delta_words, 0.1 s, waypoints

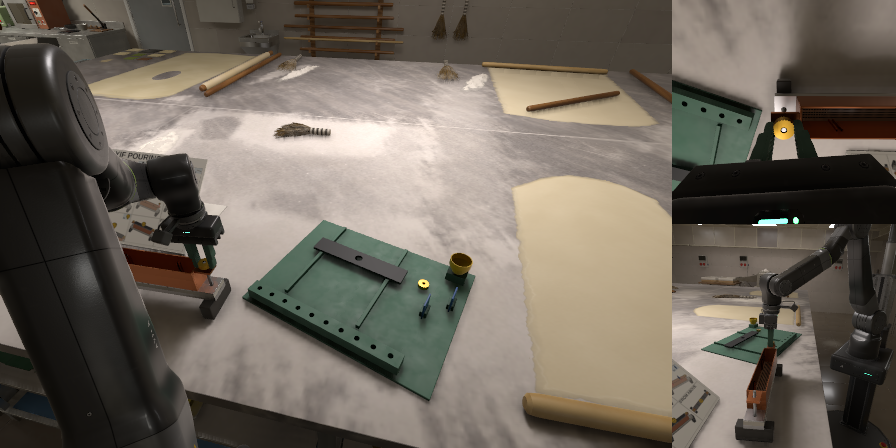R -301 531 550, 0 100 1, -99 0 10, 25. Base. Camera 677, 0 61 79, 100 0 0

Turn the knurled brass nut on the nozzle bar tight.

R left 1 down 1 near 3 tipnear 1 cw 37 close 25 B500499500
